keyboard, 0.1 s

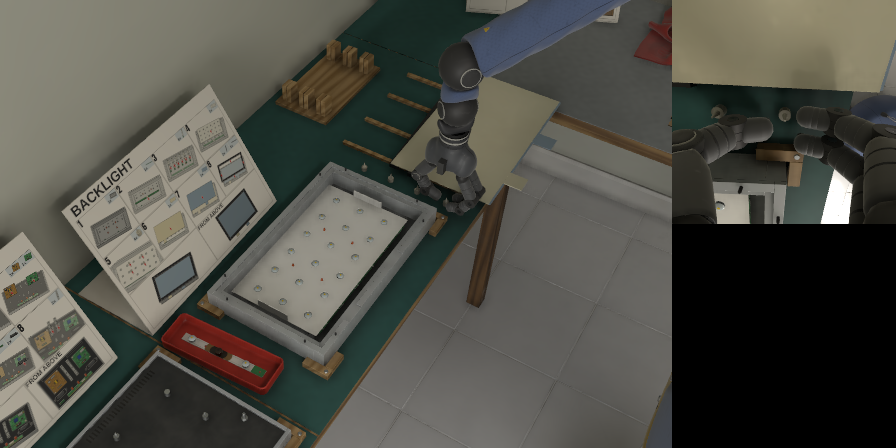R 241 1287 1255, 0 100 0, 84 0 -54, 21, tips 0 -22 159, 15 21 160, -15 21 160. Base. Camera 1304, 0 74 68, 100 0 0

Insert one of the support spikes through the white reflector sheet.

> f2 x1
